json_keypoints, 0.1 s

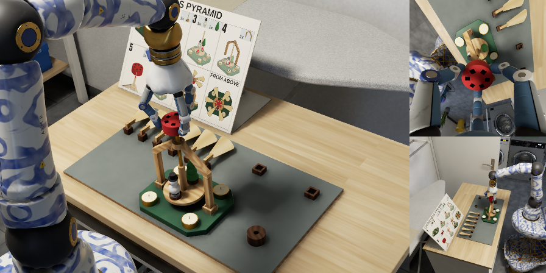R 431 -35 242, -1 -1 -100, 40 -92 1, 51, tips 0 -34 146, 29 17 146, -28 17 146. Base. Camera -375 -594 959, 67 41 -61, 47 -88 -8
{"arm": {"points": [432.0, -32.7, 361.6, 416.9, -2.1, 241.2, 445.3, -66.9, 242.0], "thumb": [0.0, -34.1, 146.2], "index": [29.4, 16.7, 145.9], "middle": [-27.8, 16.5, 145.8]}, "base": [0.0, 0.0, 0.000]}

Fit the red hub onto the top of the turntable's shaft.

{"arm": {"points": [431.9, -33.6, 355.4, 419.9, -9.8, 235.1, 442.3, -61.1, 235.7], "thumb": [0.0, -21.7, 142.5], "index": [13.8, 7.2, 140.2], "middle": [-13.8, 8.6, 140.8]}, "base": [-0.1, -0.1, 0.000]}
